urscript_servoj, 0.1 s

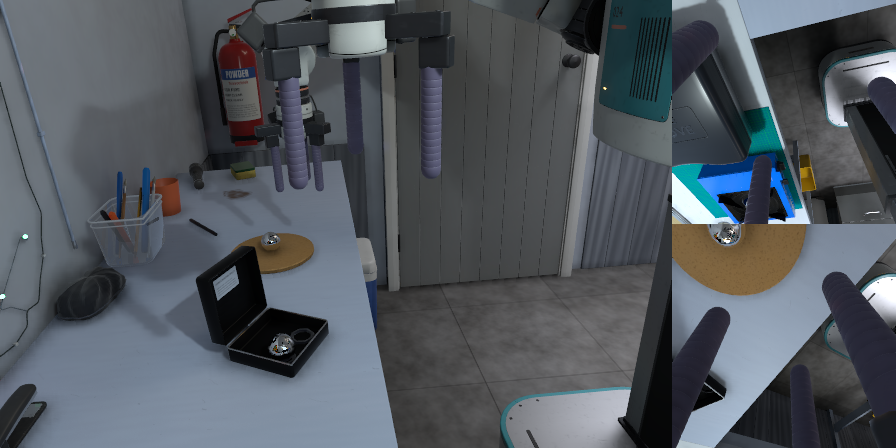R joints 118 20 42 80 107 74 -150, 691 -139 160, -1 0 -100, -20 -98 0, 76. L joints 153 -4 -21 93 35 -74 -3, 609 367 339, 0 0 -100, 0 -100 0, 116. Torso joints 761. Camera 644 812 465, -1 -92 -39, -100 4 -7
servoj([2.0640, 0.3424, 0.7377, 1.3887, 1.8601, 1.2979, -2.6242]) # right
rq_move(89) # right
servoj([2.6618, -0.0629, -0.3624, 1.6158, 0.6065, -1.2939, -0.0506]) # left
rq_move(0) # left
set_torso([0.761])

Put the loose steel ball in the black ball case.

servoj([1.9475, 0.2917, 0.7424, 1.2204, 1.8602, 1.2884, -2.6562]) # right
servoj([2.6618, -0.0620, -0.3624, 1.6153, 0.6068, -1.2954, -0.0504]) # left
